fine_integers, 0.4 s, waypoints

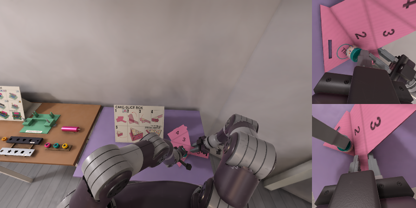R 392 -270 36, 15 52 -84, 96 -29 -1, 23. L 367 -207 48, 43 -57 -70, 34 -62 71, 0. Base. Camera 17 -4 881, 69 -4 -73, -5 -100 0
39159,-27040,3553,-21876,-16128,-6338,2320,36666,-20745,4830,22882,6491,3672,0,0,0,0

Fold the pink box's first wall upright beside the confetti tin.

38846,-27029,3240,-22014,-15897,-6570,3818,35813,-18811,3353,23247,6541,3631,40,-14,9,3
